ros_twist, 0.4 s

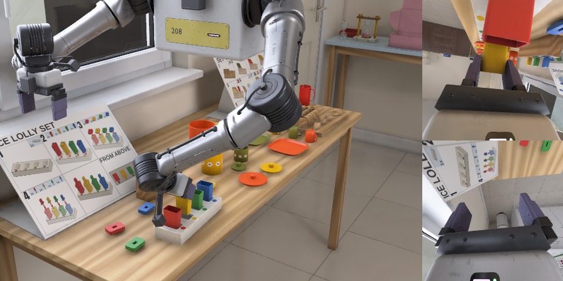R 512 -188 336, 0 0 -100, 0 100 0, 94. L 347 106 119, -79 1 -62, -1 -100 0, 43. Base. Camera 1361 731 747, -82 -44 -38, -48 88 1

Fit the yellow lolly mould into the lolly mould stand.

right_twist: {linear: {x: 0.000, y: 0.000, z: 0.000}, angular: {x: 0.00, y: 0.00, z: 0.00}}
right_gripper: {position: 0.094}
left_twist: {linear: {x: -0.002, y: 0.000, z: -0.011}, angular: {x: 0.00, y: 0.00, z: 0.00}}
left_gripper: {position: 0.031}
cmd_vel: {linear: {x: 0.000, y: 0.000}, angular: {z: 0.000}}
